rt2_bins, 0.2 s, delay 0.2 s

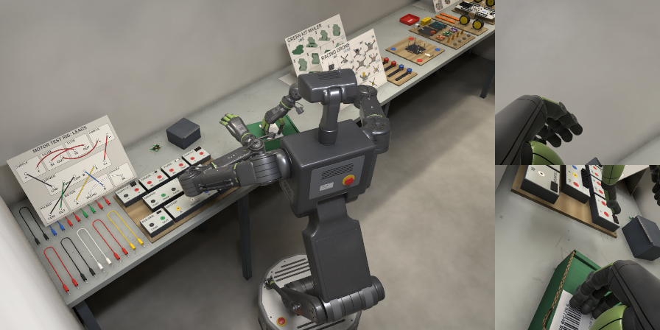R 470 5 928, -1 0 -100, 7 100 0, 33, tips 16 24 124, 21 71 125, 4 72 124, -13 74 122, -28 76 109. L 488 201 1012, 76 19 -62, -60 -16 -79, 58, tips 14 -10 125, 21 -83 125, 4 -83 125, -13 -84 122, -27 -86 109. Base. Camera -948 605 2212, 68 -22 -69, -34 -94 -3

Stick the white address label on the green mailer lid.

0 127 119 144 128 128 128 134 128 124 128 128 132 128 128 132 128 128 131 128 128 132 128 128 128 129 128 128 128 101 128 128 128 128 128 128 128 128 128 128 128 128 128 128 128 128 128 128
